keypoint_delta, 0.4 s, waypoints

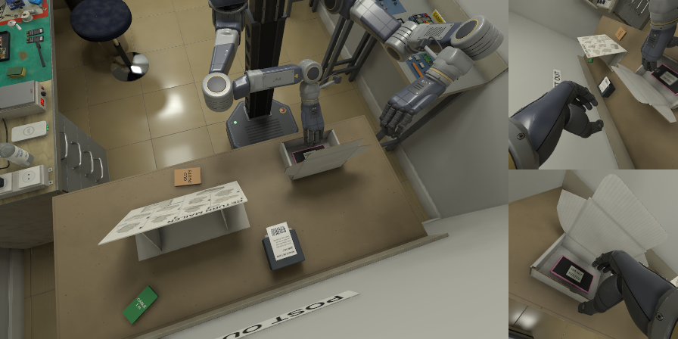R 245 848 473, 0 100 0, 29 0 -96, 83, tips 15 -2 124, 21 96 125, 4 96 125, -12 96 122, -28 97 106. L 399 583 345, 12 91 -40, 96 0 29, 30, tips 16 -24 125, 21 -69 125, 4 -69 126, -13 -70 121, -27 -72 109. Base. Camera 983, 3 94 35, 100 -3 0

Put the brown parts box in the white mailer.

R356519457502500514499500487t500493500i500507500m500507500r500507500l500506497 L499500500504500501496500499t500500500i500500500m500500500r500501500l500500500 B500500500
